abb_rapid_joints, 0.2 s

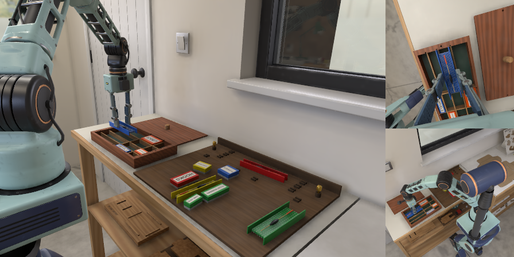R joints -52 40 -11 88 8 53 127, 423 389 89, 1 0 -100, 100 4 0, 36. Torso joints 343. Base. Camera -46 -588 433, 61 72 -34, 76 -65 1
MoveAbsJ [-52.3,39.7,-10.8,88.3,8.4,52.6,126.6], vmax, fine, tool0;
g_MoveTo 35.8;
Set_torso [343.5];
Set_base [0.0,0.0,0.0];

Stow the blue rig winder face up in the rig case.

MoveAbsJ [-52.2,40.6,-10.7,88.3,8.6,51.8,126.7], vmax, fine, tool0;
g_MoveTo 26.3;
Set_base [0.1,0.0,0.0];
